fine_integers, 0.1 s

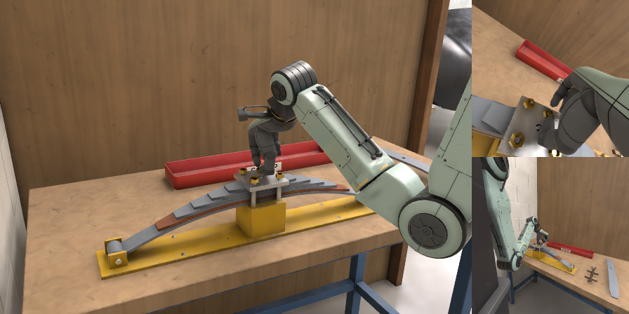R 552 -125 140, 2 -2 -100, 75 -66 2, 13, tips 22 33 129, 23 78 131, 8 52 89, -13 48 79. Base. Camera 85 653 516, 53 -77 -35, -82 -57 0
55239,-12521,14023,28420,12810,98,1313,2207,3297,12862,2317,7841,13066,806,5200,8850,-1347,4799,7930,0,0,0

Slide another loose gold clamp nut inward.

55434,-12269,15315,28194,13305,104,1146,2207,3497,12862,2302,7809,13063,805,5208,8862,-1349,4794,7947,11,0,1
